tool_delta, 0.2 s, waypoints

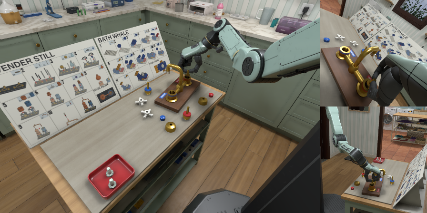R 160 466 827, -4 100 1, -99 -4 13, 1, tips 22 40 128, 25 66 130, 8 54 76, -13 51 67. Base. Camera 561, 2 65 76, 100 -4 0

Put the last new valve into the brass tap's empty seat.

R501500510500500500499t501506498i501493497m500500500r500499500 B500500500
